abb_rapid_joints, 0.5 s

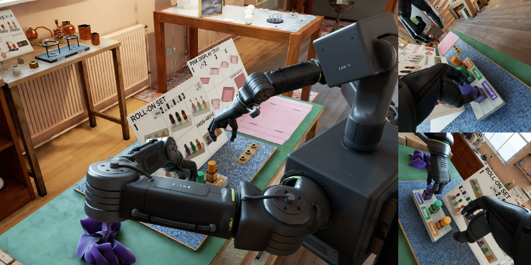R joints 105 46 -101 118 76 -54 39, 492 -78 1071, 0 0 -100, 77 64 0, 41, tips 12 12 105, 20 66 106, 6 67 106, -8 34 55, -18 33 50. L joints 100 44 -115 107 108 -37 -27, 481 86 974, 0 2 -100, -22 98 2, 17, tips 13 -24 104, 20 -54 105, 5 -54 105, -8 -34 49, -18 -34 44. Torso joints 759. Base. Camera -168 626 1678, 63 -57 -52, -67 -74 0
T_ROB_R: MoveAbsJ [104.6,46.4,-101.5,118.0,76.0,-53.8,38.9], vmax, fine, tool0;
T_ROB_R: g_MoveTo 41.4;
T_ROB_R: Set_thumb [12.3,12.5,104.8];
T_ROB_R: Set_index [20.0,66.1,105.5];
T_ROB_R: Set_middle [5.7,66.9,105.6];
T_ROB_R: Set_ring [-8.1,34.1,55.3];
T_ROB_R: Set_little [-17.9,32.5,50.0];
T_ROB_L: MoveAbsJ [100.0,44.2,-114.9,106.5,108.0,-36.9,-27.0], vmax, fine, tool0;
T_ROB_L: g_MoveTo 17.5;
T_ROB_L: Set_thumb [13.4,-23.8,104.2];
T_ROB_L: Set_index [20.2,-54.0,105.2];
T_ROB_L: Set_middle [5.0,-53.6,104.9];
T_ROB_L: Set_ring [-7.9,-33.6,49.1];
T_ROB_L: Set_little [-17.8,-33.6,43.9];
Set_torso [759.2];
Set_base [0.0,0.0,0.0];

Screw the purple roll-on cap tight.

T_ROB_R: MoveAbsJ [104.5,46.4,-101.5,118.1,75.9,-53.8,39.0], vmax, fine, tool0;
T_ROB_R: g_MoveTo 41.6;
T_ROB_R: Set_thumb [12.5,12.5,104.8];
T_ROB_R: Set_index [20.0,66.3,105.5];
T_ROB_R: Set_middle [5.6,66.9,105.5];
T_ROB_R: Set_ring [-8.2,34.1,54.9];
T_ROB_R: Set_little [-17.7,32.5,50.0];
T_ROB_L: MoveAbsJ [90.0,34.2,-102.3,85.3,128.6,-70.6,-84.6], vmax, fine, tool0;
T_ROB_L: g_MoveTo 2.7;
T_ROB_L: Set_thumb [13.8,-41.7,98.3];
T_ROB_L: Set_index [18.7,-43.9,101.7];
T_ROB_L: Set_middle [4.9,-45.0,101.4];
T_ROB_L: Set_ring [-8.4,-35.0,47.1];
T_ROB_L: Set_little [-17.8,-34.6,43.2];
Set_torso [760.2];
Set_base [0.0,0.1,0.0];
